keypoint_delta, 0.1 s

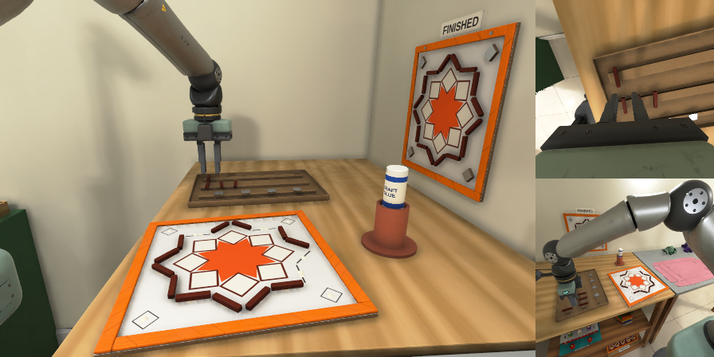R -146 195 740, 0 100 0, 100 0 -1, 24. Base. Camera 1024, 0 29 96, 100 1 0

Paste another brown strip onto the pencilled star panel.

R491506525499501496499501503 B500500500
